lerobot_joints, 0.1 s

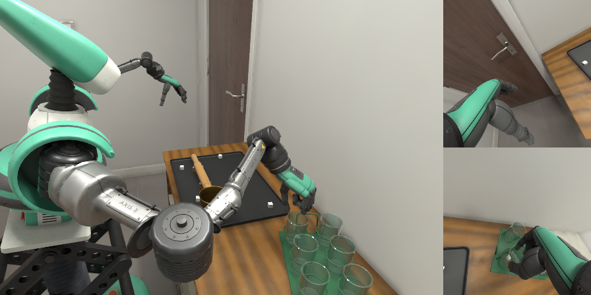R joints 86 63 -67 103 48 -94 79, 577 -363 925, 0 0 -100, 69 -72 0, 16, tips 15 25 124, 15 68 125, 7 44 72, -10 40 64, -22 40 56. L joints 73 88 -41 109 81 -76 25, 504 416 1023, 0 0 -100, -100 -7 0, 96, tips 15 12 123, 21 -104 125, 4 -107 126, -13 -107 122, -28 -103 103. Torso joints 184. Base. Camera 117 -775 1387, 43 79 -44, 88 -47 2
{"right_j1.pos": 85.6, "right_j2.pos": 63.3, "right_j3.pos": -66.8, "right_j4.pos": 102.6, "right_j5.pos": 48.2, "right_j6.pos": -94.4, "right_j7.pos": 78.5, "right_grip.pos": 16, "right_thumb_x.pos": 14.7, "right_thumb_y.pos": 25.3, "right_thumb_z.pos": 124.4, "right_index_x.pos": 14.9, "right_index_y.pos": 68.3, "right_index_z.pos": 125.4, "right_middle_x.pos": 6.6, "right_middle_y.pos": 43.5, "right_middle_z.pos": 72.0, "right_ring_x.pos": -9.7, "right_ring_y.pos": 40.3, "right_ring_z.pos": 63.5, "right_little_x.pos": -21.9, "right_little_y.pos": 40.0, "right_little_z.pos": 56.4, "left_j1.pos": 73.5, "left_j2.pos": 88.1, "left_j3.pos": -41.0, "left_j4.pos": 109.4, "left_j5.pos": 80.9, "left_j6.pos": -76.4, "left_j7.pos": 24.9, "left_grip.pos": 100, "left_thumb_x.pos": 15.0, "left_thumb_y.pos": 12.3, "left_thumb_z.pos": 123.0, "left_index_x.pos": 20.9, "left_index_y.pos": -104.2, "left_index_z.pos": 124.7, "left_middle_x.pos": 3.9, "left_middle_y.pos": -106.6, "left_middle_z.pos": 125.8, "left_ring_x.pos": -12.6, "left_ring_y.pos": -107.1, "left_ring_z.pos": 121.9, "left_little_x.pos": -27.9, "left_little_y.pos": -102.8, "left_little_z.pos": 103.1, "t1.pos": 184.4, "forward.pos": 0.0, "left.pos": 0.0, "turn_left.pos": 0.0}

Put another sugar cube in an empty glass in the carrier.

{"right_j1.pos": 86.4, "right_j2.pos": 60.6, "right_j3.pos": -68.4, "right_j4.pos": 103.9, "right_j5.pos": 48.0, "right_j6.pos": -91.7, "right_j7.pos": 75.6, "right_grip.pos": 18, "right_thumb_x.pos": 14.8, "right_thumb_y.pos": 24.2, "right_thumb_z.pos": 124.4, "right_index_x.pos": 14.6, "right_index_y.pos": 68.9, "right_index_z.pos": 125.3, "right_middle_x.pos": 6.6, "right_middle_y.pos": 43.5, "right_middle_z.pos": 74.0, "right_ring_x.pos": -9.8, "right_ring_y.pos": 40.3, "right_ring_z.pos": 65.0, "right_little_x.pos": -21.9, "right_little_y.pos": 40.0, "right_little_z.pos": 58.4, "left_j1.pos": 73.6, "left_j2.pos": 88.1, "left_j3.pos": -40.9, "left_j4.pos": 109.4, "left_j5.pos": 80.9, "left_j6.pos": -76.6, "left_j7.pos": 25.0, "left_grip.pos": 100, "left_thumb_x.pos": 15.1, "left_thumb_y.pos": 11.8, "left_thumb_z.pos": 123.3, "left_index_x.pos": 20.9, "left_index_y.pos": -106.0, "left_index_z.pos": 124.5, "left_middle_x.pos": 3.9, "left_middle_y.pos": -106.8, "left_middle_z.pos": 125.8, "left_ring_x.pos": -12.5, "left_ring_y.pos": -106.6, "left_ring_z.pos": 121.8, "left_little_x.pos": -28.2, "left_little_y.pos": -104.8, "left_little_z.pos": 102.5, "t1.pos": 183.4, "forward.pos": 0.0, "left.pos": 0.0, "turn_left.pos": 0.0}
